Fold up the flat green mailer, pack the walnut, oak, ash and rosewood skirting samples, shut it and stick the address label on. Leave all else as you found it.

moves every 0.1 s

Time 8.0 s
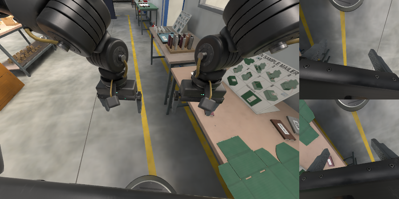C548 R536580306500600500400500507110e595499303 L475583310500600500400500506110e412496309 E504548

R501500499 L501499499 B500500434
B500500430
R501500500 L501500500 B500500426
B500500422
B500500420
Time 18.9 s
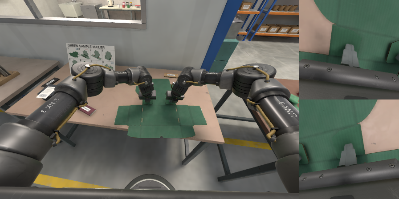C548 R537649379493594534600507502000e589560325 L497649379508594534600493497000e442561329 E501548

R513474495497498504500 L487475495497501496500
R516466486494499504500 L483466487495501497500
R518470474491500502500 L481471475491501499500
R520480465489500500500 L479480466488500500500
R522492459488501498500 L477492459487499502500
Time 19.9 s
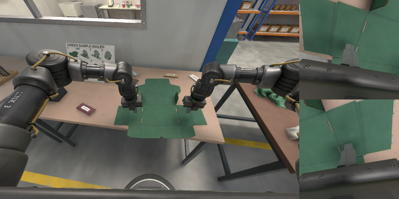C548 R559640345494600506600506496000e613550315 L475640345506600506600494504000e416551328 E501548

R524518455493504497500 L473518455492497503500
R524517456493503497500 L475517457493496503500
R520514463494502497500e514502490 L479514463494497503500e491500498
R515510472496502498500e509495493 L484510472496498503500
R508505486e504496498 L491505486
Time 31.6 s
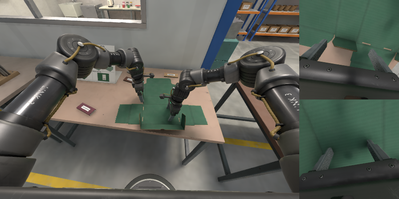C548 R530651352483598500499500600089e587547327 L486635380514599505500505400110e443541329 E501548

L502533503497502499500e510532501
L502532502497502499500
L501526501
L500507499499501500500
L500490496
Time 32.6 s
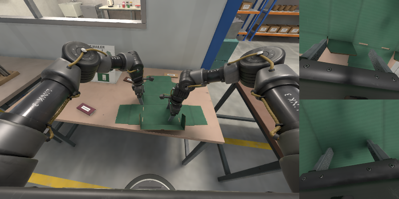C548 R530651351483598500499500600089e587547326 L486637376516599497497497400110e443545329 E501548

L499479480490500500500
L499483475489500501500
L500489471488500501500
L500495469491500500500
L500501469494500500500
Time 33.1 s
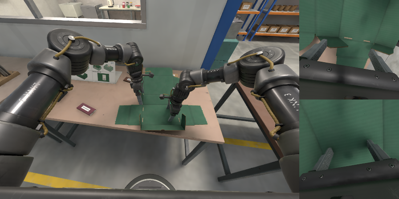C548 R530651351482598500498500600090e586547327 L486627365516598485498485401110e438536329 E501548

L499506469
L499510469
L498513468492500500500
L498513468489500500500
L498512479490500501500
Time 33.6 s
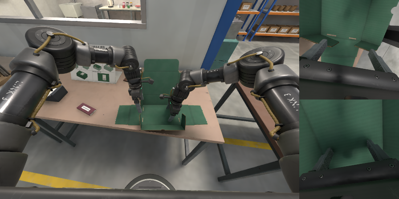C548 R530651352483598500498500600090e586547327 L486627349516597480498480402110e428536329 E501548

hold
L500508499
hold
hold
L500510493499501500500
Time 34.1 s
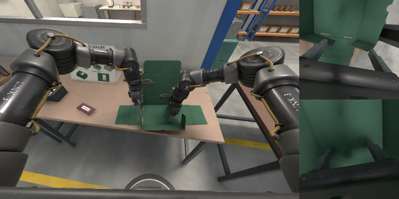C548 R530651352483598500498500600090e587547327 L486628347515596477498477403109e428536329 E501548

L500513486501502500500
L501515488503501499500
L501514496503500500500
L500511502
L500509506498500501489
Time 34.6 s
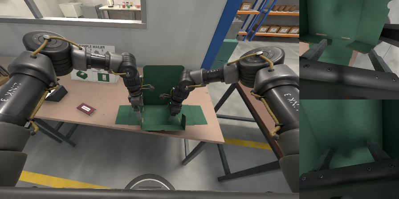C548 R530651352483598500498500600090e587547327 L486631342515597483497483402110e425538329 E501548

L500510509497501501500
L500510511496501502478
L500511511
L501512509499501502487
L500513510500502502500
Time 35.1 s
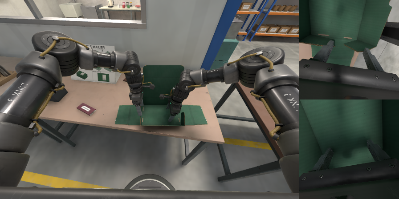C548 R530651352483598500498500600090e587547327 L486631346512597477496477403073e431538330 E501548

L500514509501502502488
L500514510503501502500
L500514509504502502489
L500515510506502502500
L500515508507502502491
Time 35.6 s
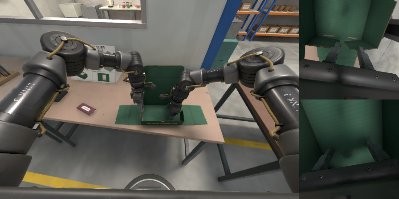C548 R530651352483598500498500600090e586547327 L486633349508598481494481402047e435538330 E501548

L499516509510503501500
L499515508512503500494
L499516506508502500500
L500514503
L500514503
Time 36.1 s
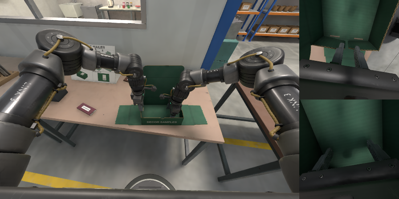C548 R530651352483598500498500600090e587548327 L486634352507600494491495401027e433537330 E501548

hold
hold
R505505500500501500460
R510497500500501500460
R514480501503501503460
R514463503506501506460
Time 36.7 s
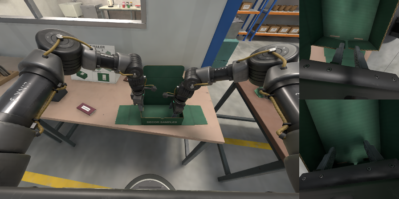C548 R535645351480598503499497600066e592544325 L486634351507600494491494401027e433537329 E501548

R515456502507502507460
R518456501508503506460
R529465501507508503460
R539477500504514500470e535482476
R548490500501520497500e528488479
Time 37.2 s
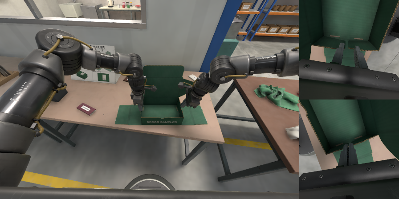C548 R550626350476595519516485597000e613532314 L486634351506600494491495401026e433537329 E501548

R552500501499525495500e524494482
R548508502497528496500e518500487 L500514502500500500500
R542511504495529498500e515509491
R537514504493530499500e513516494
R533516504491531500500
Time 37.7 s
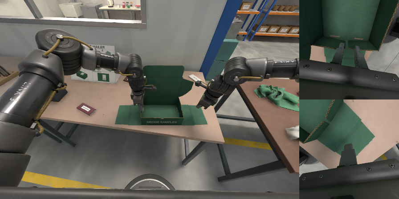C548 R573630351491598519563491577000e624534307 L486634351506600494491495401026e433537329 E501548

R531516504491531501500
R530516504491530501500
R529518504492529500500
R526522504492527500500
R523528504493525500500
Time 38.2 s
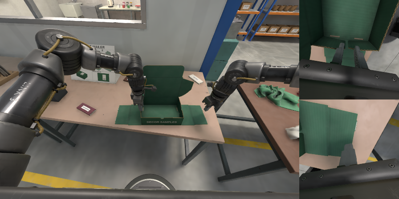C548 R589639352497600507594500534000e626541306 L486634351506600494491495401026e433537329 E501548

R520532504494522499500
R515530504495517498500
R511524504496512498500
R505514503498506499500
hold
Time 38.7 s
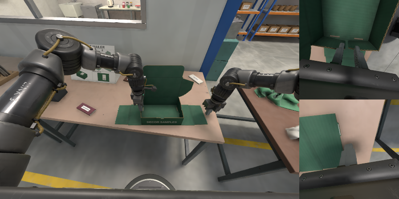C548 R595650352500600500599500511000e623549309 L486634351506600494491495401026e433537329 E501548

R500502502
hold
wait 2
R500502503
R500503504
R500503504
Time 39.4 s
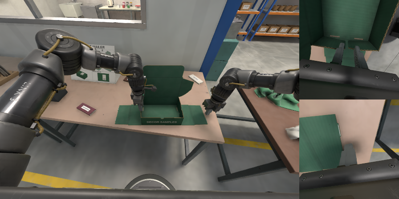C548 R595651353500600501599500511000e623550309 L486634351506600494491495401026e433537329 E501548

hold
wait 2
R499506502
R498510502
R493508503
R488504503
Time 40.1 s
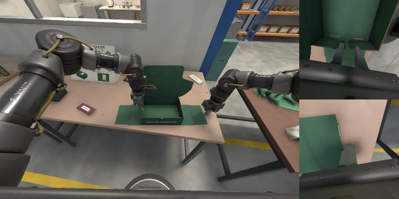C548 R595652353500600501599500511000e622551310 L486634351506600495491495401026e433537329 E501548

R488499503
R493494503
R494488503505500502500e510490492
R493485503511500502500e518488485
R491483502515504502500
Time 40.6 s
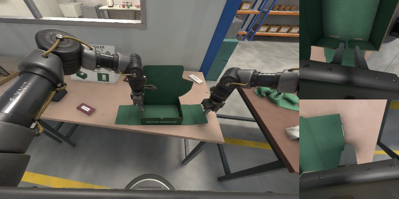C548 R592648353501600508599498510000e625547308 L486634351506600494491495401026e432537329 E501548

R489482502516507503500
R487482502516508503500
R486482502515508503500
R483482502509506512500
R479483502503502522500
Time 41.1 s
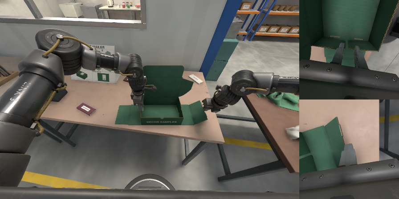C548 R586637353496594534600506496000e635545298 L486634351507600494491495401026e433537329 E501548

R478489502500500527500
R478496502500499527500
R480505502501498523500
R484513502502497517500
R488521502501497511500e502515497
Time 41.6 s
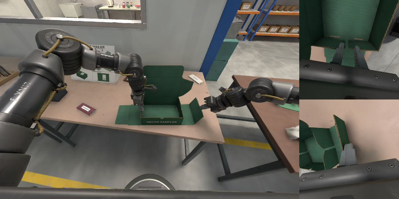C548 R576636353457584535589546499000e644554287 L486634351507600494491495401026e433537329 E501548

R492523502500499505524
R493509502500500502500
R495494502500500501540
R495489502500500500540
R493489502499500500538
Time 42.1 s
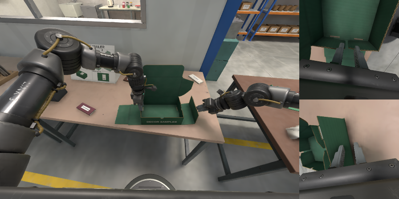C548 R573638353453581535587550500033e644555287 L486633351507600494491495401027e433537329 E501548

R485489502
R477488503
R472491503
R473494503
R483498503
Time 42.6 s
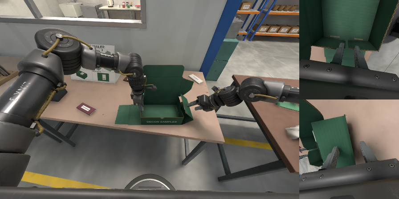C548 R562632352453581534586550500056e640552292 L486633351507600494491495401026e433537329 E501548

hold
hold
hold
hold
R486504503500500499496
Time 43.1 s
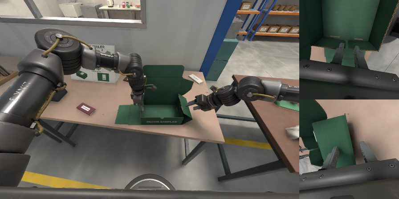C548 R561631352453581534586550500056e639552293 L486633351507600495491495401026e433537329 E501548

R472506503500500498500
R470505503499500488500e466487537
R474502503499500477510
R478501503499499472505
R480504502500500472506
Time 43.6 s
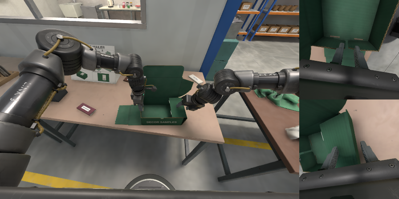C548 R548633352475591534597526501066e619545312 L486634351507600494491495401027e433537329 E501548

R486507503500500476500
R491510503499500482495
R495516501496500490500
R498519499494500496485
R502521497492500499500
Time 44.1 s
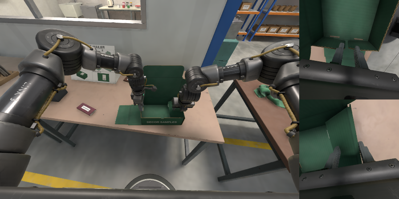C548 R543637352500595531600500500044e596542324 L486634351507600494491495401027e433537329 E501548

R503521496491500500494
R505520497492500500500e502508500
R505519498493500500493
R506516500
R506512501498500500497
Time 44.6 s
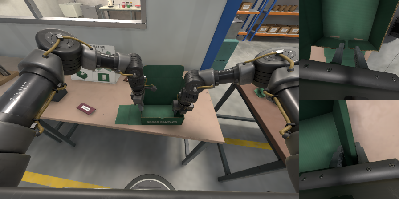C548 R545645350500598519600500501032e596546324 L486634351507600494491495401027e433537329 E501548

R508506502
R510503503500500500493
R511501503
R511500502500501499490
R508499502
